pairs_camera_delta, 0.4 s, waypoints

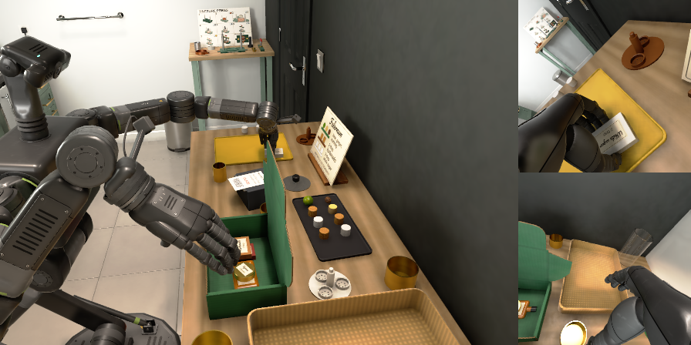R -96 119 618, 9 71 69, 96 12 -25, 96, tips 15 -12 123, 21 106 124, 4 106 125, -13 107 122, -28 104 102. L 53 -87 1521, 3 86 51, -5 51 -86, 45, tips 16 -13 124, 21 -73 126, 4 -73 125, -12 -72 122, -28 -90 109. Base. Camera 731, -3 -86 -51

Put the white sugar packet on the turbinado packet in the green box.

R: position x=+0 y=+0 z=+0 | L: position x=-9 y=-25 z=-57 rotation rx=+0.5 ry=+8.5 rz=+4.7 grip=-15 thumb thumb_x=+0 thumb_y=-11 thumb_z=-1 index index_x=+0 index_y=+8 index_z=-1 middle middle_x=+0 middle_y=+5 middle_z=-1 ring ring_x=+0 ring_y=+2 ring_z=-1 little little_x=+0 little_y=+0 little_z=+0 | base forward=+0 left=+0 turn_left=+0.0
